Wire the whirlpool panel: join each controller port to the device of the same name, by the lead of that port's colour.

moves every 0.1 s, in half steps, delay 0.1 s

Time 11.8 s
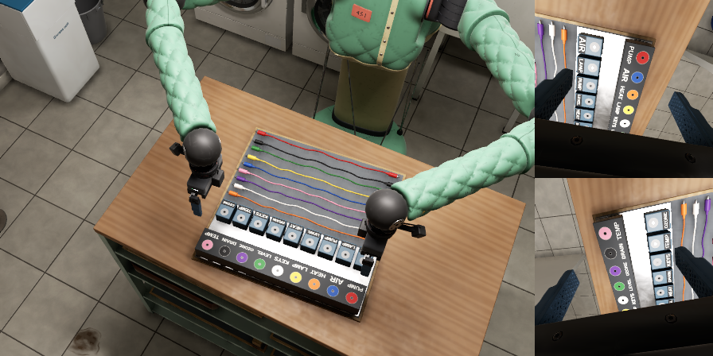C560 R457820424495600499536502593110e429760550 L560821383503600497461499408110e669772449

R503498506503502500500
hold
hold
hold
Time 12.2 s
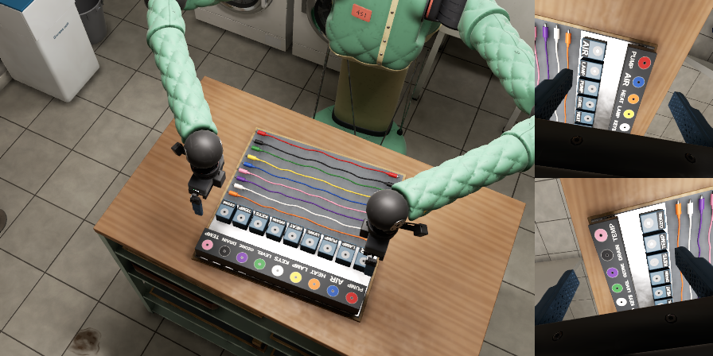C560 R457820425495600502537500593110e430760549 L561820383504600498462500407110e669769450

hold
hold
R502494504 L502494504
hold
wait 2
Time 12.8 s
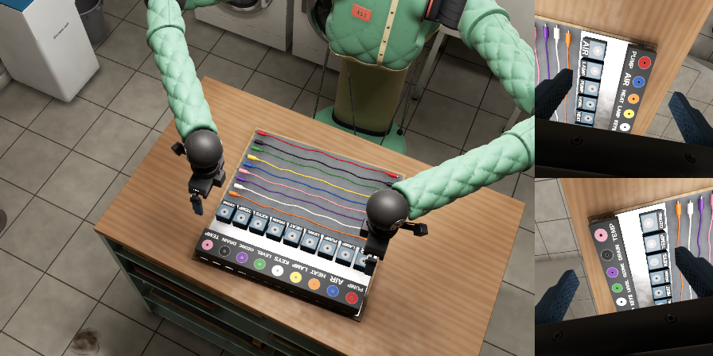C560 R457820425495600502537500593110e430760549 L561820383504600498462500407110e669769450

R509500519501500501460 L505500521500500500460
R519504539502500504460 L509504544500500497460
R529514560503500508460e493500510 L517514567497500492460
R537528572505500515460e495496509 L519528580494500483460e506500503
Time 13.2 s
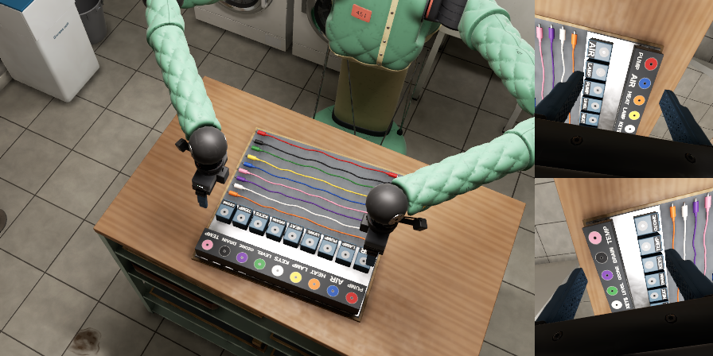C560 R460822432492600503537500593070e428759553 L563822391507600497462500407069e673769450

R538546576508500521460e501498499 L519546583491500478460e496500499
R537562572512500525477e509502484 L519560580489500474479e483504495
R532576568512500528500e516506474 L517576576490500472500e474510493
R529580560512500528500e520508467 L515580566490500472500
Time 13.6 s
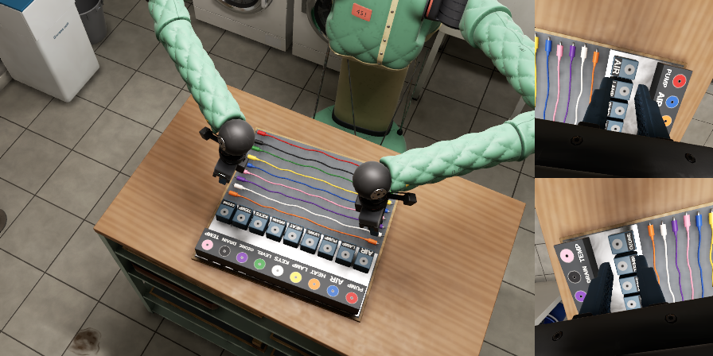C560 R467833445477597509537500593027e427757555 L566832406522597490462499407027e675768451

R528584555512500528500e524516457 L514584562490500472500
R526586551512500528500e528520449 L514586559490500472500
R523588546511500526500e532528442 L512588552490500472500
R519584539510502525500e534532439 L512584543489500474500
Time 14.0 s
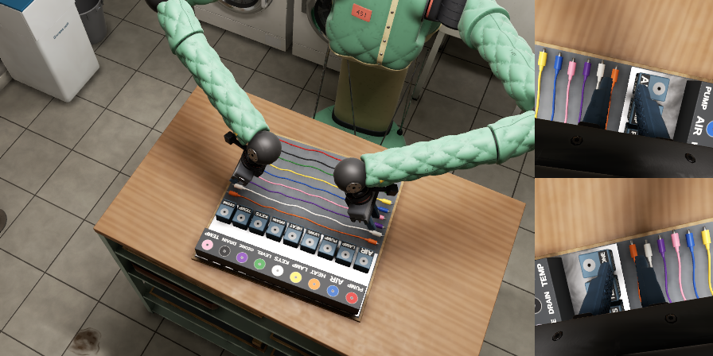C560 R473851456458589517537500593027e431758549 L569851418541590483462500407027e669770449

R515582531508500521500e533538441 L507582537491500478500
R512576525506500517500e530540446 L507576528494500483500
R508560515505500510500 L504562517495498490500
R506548511503500506500 L503550511497500494500
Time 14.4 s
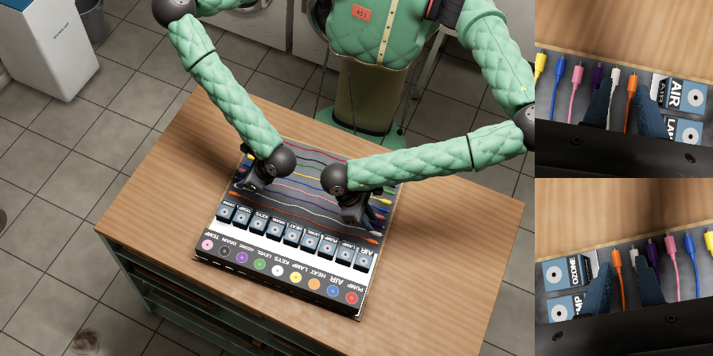C560 R475868462446582522538500593027e436763540 L570868424554581478462500407027e659775447

R505534507 L502534507
R502524504 L500522506500500500500
R500510503 L500510503
hold
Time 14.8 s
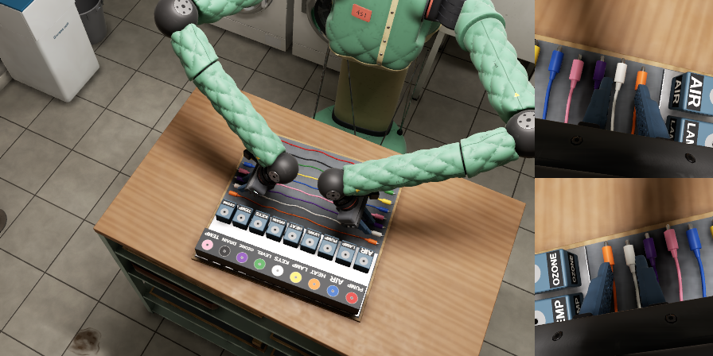C560 R476875463445580523538500593027e437767537 L571876425555580478462500407027e657780446

hold
hold
R502502507500500503491 L510504504500500497491
R502510513502502507500 L517510505497500494500
R496516513503502511500 L521516501495500490500
